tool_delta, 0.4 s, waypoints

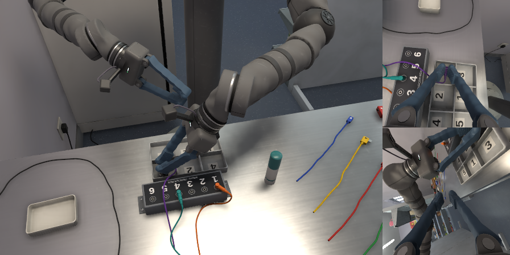R -33 510 592, 83 39 -41, -36 92 15, 14. L -78 604 460, -61 79 -8, -12 0 99, 6. Camera 632, -2 72 69, 100 2 0

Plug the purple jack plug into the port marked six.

L560501403500500500501
